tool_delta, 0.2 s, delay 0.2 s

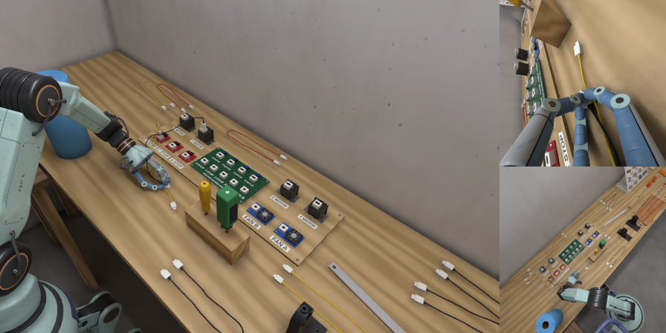R -250 804 761, 71 60 -38, -52 80 29, 6, tips 0 -4 146, 13 3 146, -16 4 145. Base. Camera 1679, 3 69 73, 100 -4 0

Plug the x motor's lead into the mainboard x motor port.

R500494495500500500498t500516490i478492487m522492488 B500500500
